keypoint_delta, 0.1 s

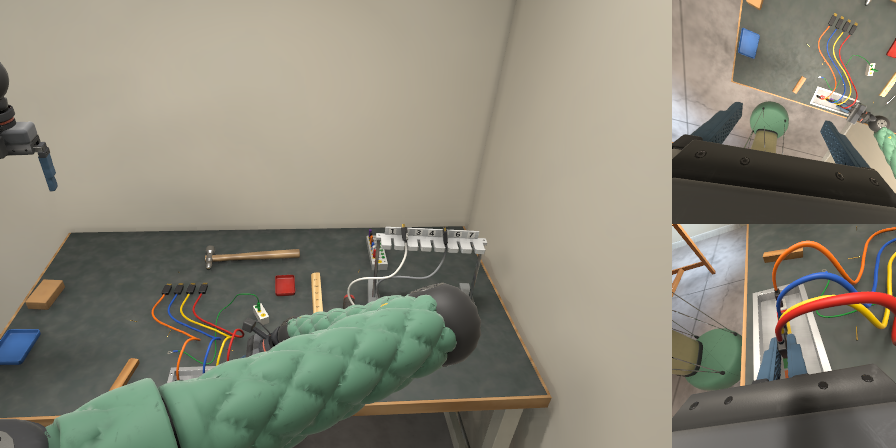R -234 967 782, -80 60 -5, -7 0 100, 10. L -600 478 825, 0 100 0, 99 0 16, 110. Camera 1003, 1 56 83, 100 -3 0

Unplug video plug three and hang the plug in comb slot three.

R496458510499500509501500489 L500500500500499499500499499
